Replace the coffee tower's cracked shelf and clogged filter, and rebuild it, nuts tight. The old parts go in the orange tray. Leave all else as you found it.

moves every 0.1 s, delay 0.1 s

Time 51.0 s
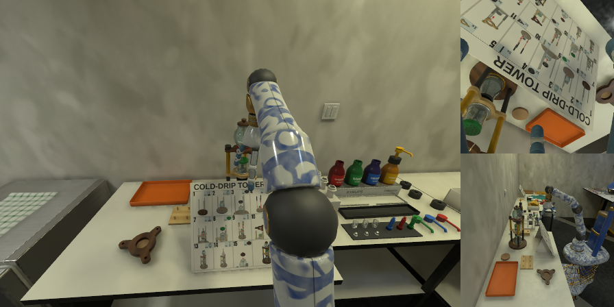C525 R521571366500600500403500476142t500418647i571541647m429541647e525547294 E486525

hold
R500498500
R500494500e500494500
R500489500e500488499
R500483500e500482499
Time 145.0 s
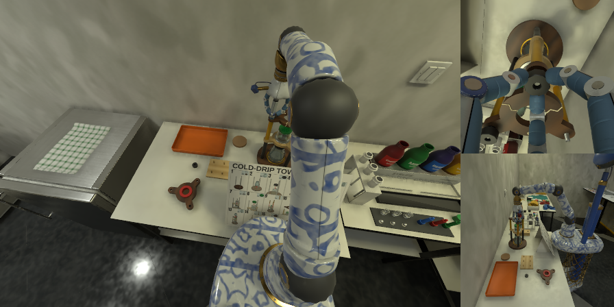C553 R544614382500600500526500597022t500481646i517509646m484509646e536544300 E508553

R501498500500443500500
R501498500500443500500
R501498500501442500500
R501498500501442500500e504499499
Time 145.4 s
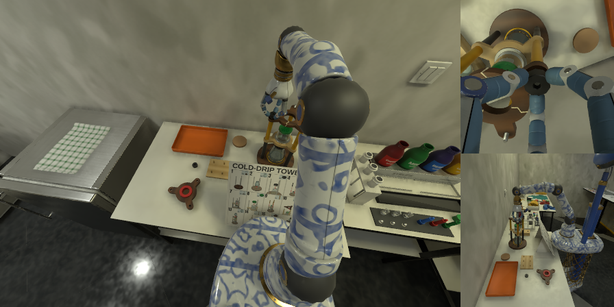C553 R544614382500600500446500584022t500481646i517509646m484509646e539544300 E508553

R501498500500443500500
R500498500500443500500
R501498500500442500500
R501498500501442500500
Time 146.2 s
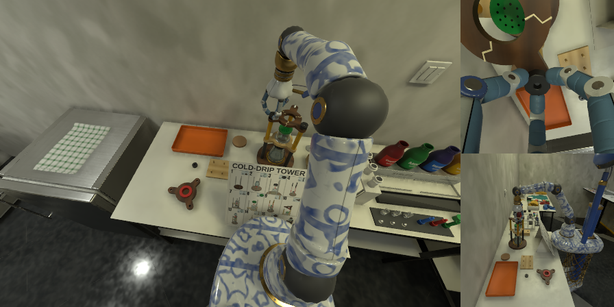C553 R544614382500600500422500438022t500481646i517509646m484509646e545544300 E508553

R500498500500455500500
R500498500500477500500
Rt500513494i482490490m519490489
Rt500510495i485492492m516492491
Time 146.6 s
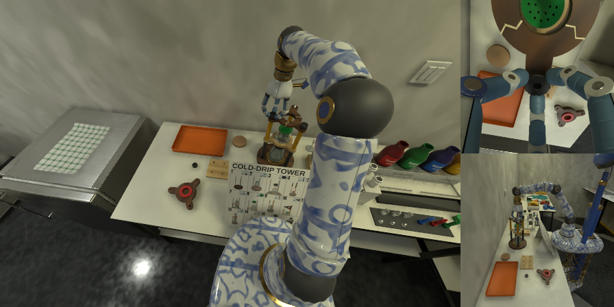C553 R544614382500600500463500407022t500481646i516509646m484510647e548544300 E508553

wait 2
Rt500508497i489494495m513493494
R500498500500501500500t500503499i496498498m504498498
R500498500500506500500t500499500i501500500m499500500
R500498500500525500500i501500500m499501500
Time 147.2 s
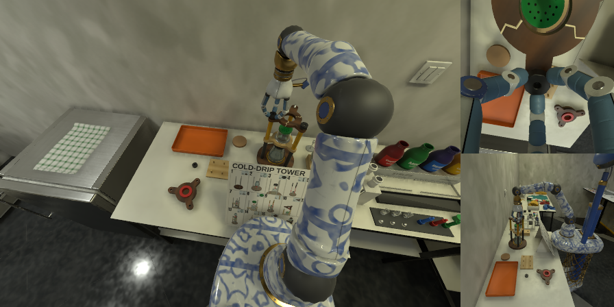C553 R544613382500600500463500407023t500481646i517510647m483510647e548544300 E508553

R500499500500544501500t500498500i501501500m499501500
R500500500500554501500t500498500i501501500m498500500
R501500500500557500500t500495499i503503499m495502499
R500500499500557500500t500496500
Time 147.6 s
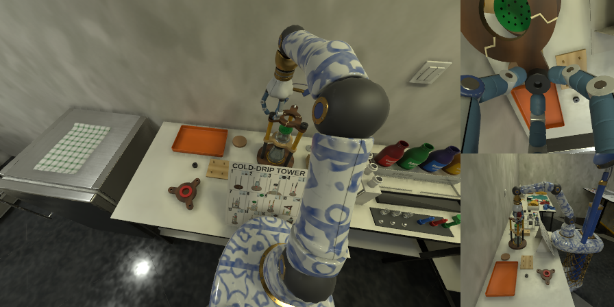C553 R544613382499600500420500440028t500478646i519511647m481512647e546544300 E508553

R500500499500557500500i503502500m497501500
R500500500499557500500
R500499500499558500500
R500500500500557500500
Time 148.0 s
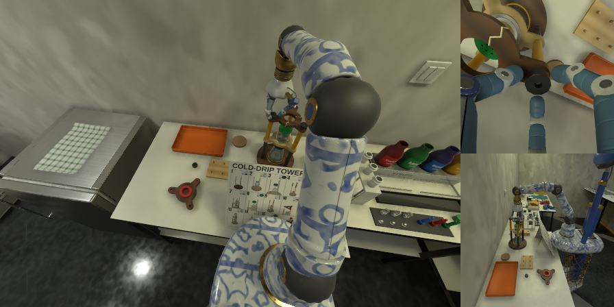C553 R544613382500600500404500529036t500474646i522513647m477513647e543544300 E508553

R500500500500557500500e489500500
R500500500500557501500
R500500500500557501500
R500500499499556500500
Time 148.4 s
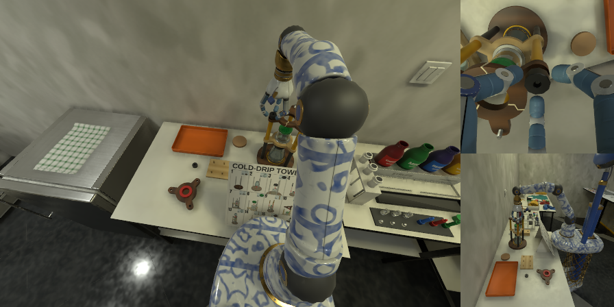C553 R544613382500600500457500590036t500474646i522513647m477513647e539544300 E508553

R500500500499557500500
R500500501500557500500
R501500500500557500500
R500499499500557500500
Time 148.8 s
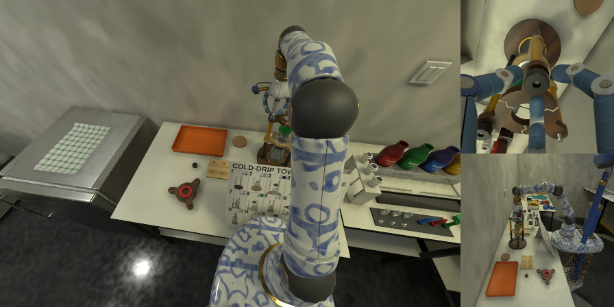C553 R544613382500600500537500593036t500474646i522513647m477513647e536544301 E508553

R500499500500557500500
R500500500500557500500
R500500500499557501500e488503502
R500500500499557501500
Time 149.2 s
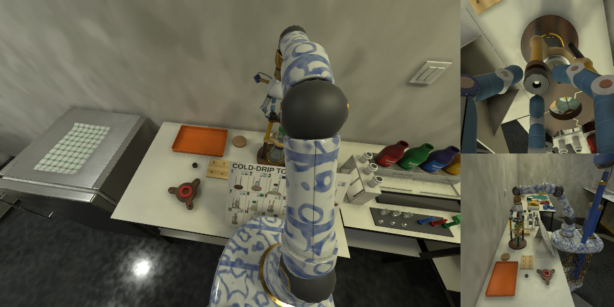C553 R544613382500600500594500534036t500474646i522513647m477513647e533545301 E508553

R500500500499557500500
R500500500500557499500
R500500500500556499500t500502500i497498500m503499500
R500500500500556500500t500504500i495497500m505497500
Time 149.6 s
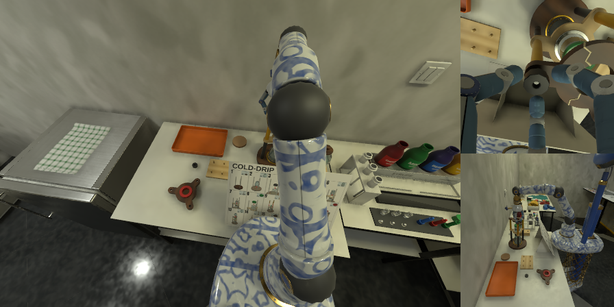C553 R544613382500600500589500454036t500474646i522513647m477513647e528546302 E508553

R500500500499553500500m505497500
R500500499499534500500t500504501i495497500m505497500
R500500500500509500500t500504501i495497500m505497500
R500500500501479500500t500505500i499500500m501499500
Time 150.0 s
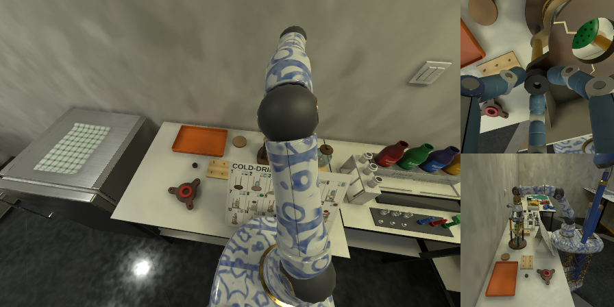C553 R544613382500600500547500412026t500479647i518510647m482510647e525548303 E508553

R500500500501456500500t500505497i493496496m508496496
R500500500500444500500t500510494i486491492m516492491
R500500499500442500500t500516491i479487487m523488486
R501499499501443500500t500517492i479487487m523488486
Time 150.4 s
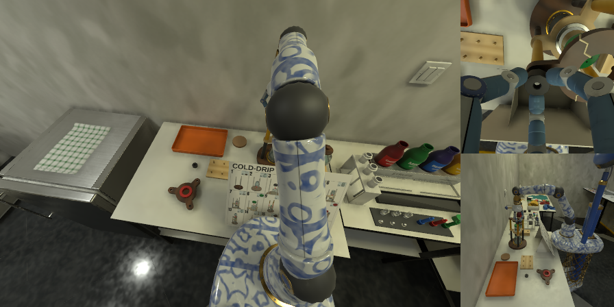C553 R544614382500600500590500456023t500480646i516509646m483509647e527547302 E508553

R500498500501442500500t500516492i479488487
R500498500500442500500
R500498499500442500500e506499499
R500498499501442500500
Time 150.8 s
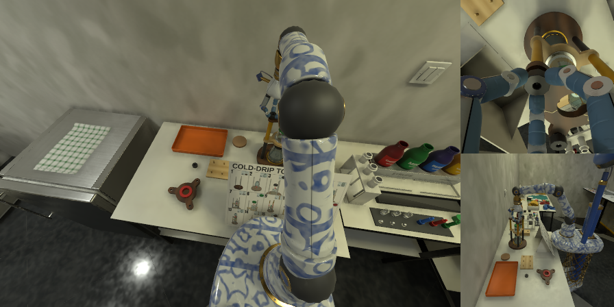C553 R544614382500600500593500538022t500481646i516508646m484509646e532545301 E508553

R501498499501443500500
R501498500500443500500
R501498500500443500500
R501498500500442500500
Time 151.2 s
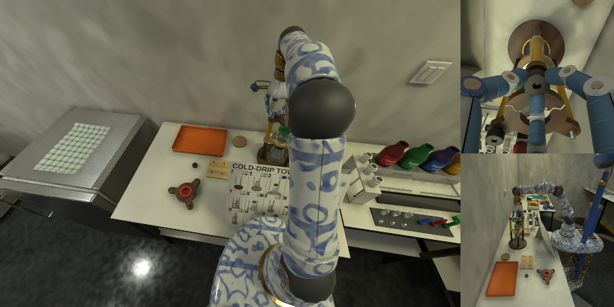C553 R544613382500600500534500594021t500481646i516508646m484509646e535544301 E508553

R501498499501442500500
R501498500501442500500i478490487m521488487
R501498500500443500500
R501498500500443500500
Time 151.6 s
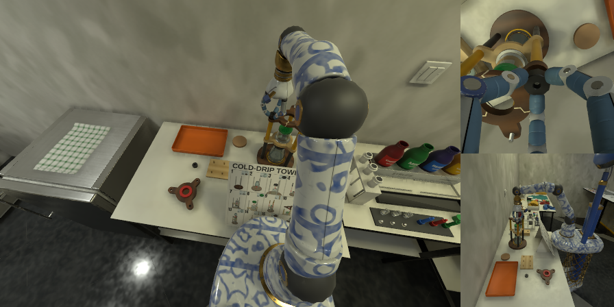C553 R544613382500600500453500588022t500481646i516508646m484509646e539544300 E508553

R501498500500443500500
R501498500501442500500
R501498500501442499500
R500498500500443499500
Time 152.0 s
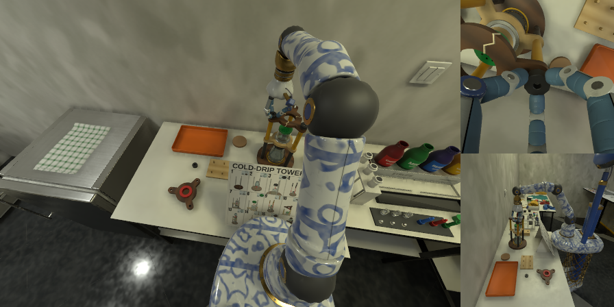C553 R544613382500600500403499524022t500481646i516509646m484509646e542544300 E508553

R500498500500443500500
R501498500500443500500
R500498500501442500500
R500498500500442500500
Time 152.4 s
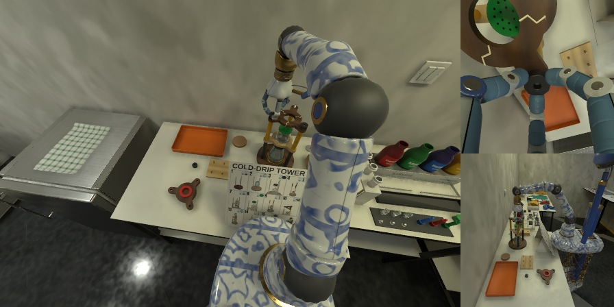C553 R544613382500600500417500444022t500481646i516509646m483509646e546544300 E508553

R500498500500446500500e504500500
R500498500500466500500
R500498500501487500500
hold
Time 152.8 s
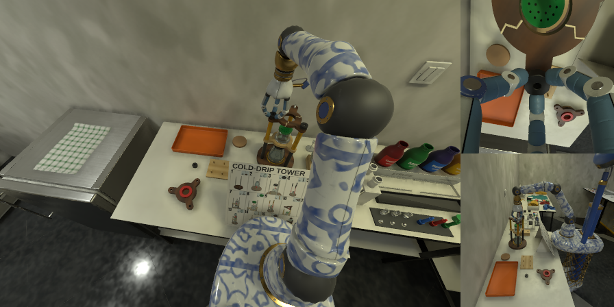C553 R544614382500600500463500407022t500481646i516509646m483509646e548544300 E508553

hold
Rt500512495i484492491m517491491
R500498500500501500500t500504499i494497498m506497498
R500498500500506500500t500499500i501500500m499500500
R500498500500525500500t500499500i501501500m499500500
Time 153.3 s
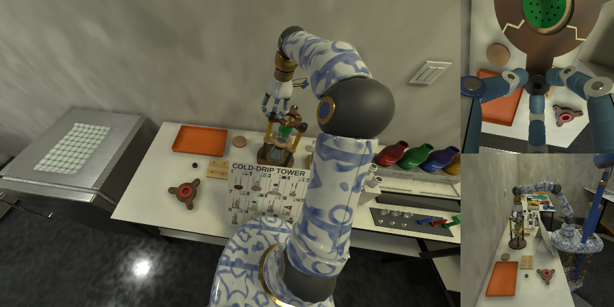C553 R544613382500600500465500406022t500481646i516509646m483510647e548544300 E508553

R500499500500545500500t500498499i501501499m499500499
R499499500500555500500t500497499i501502499m498500499
R500500500499557500500t500496500i502502499m497501499
R500500500499557501500t500498500m497501500
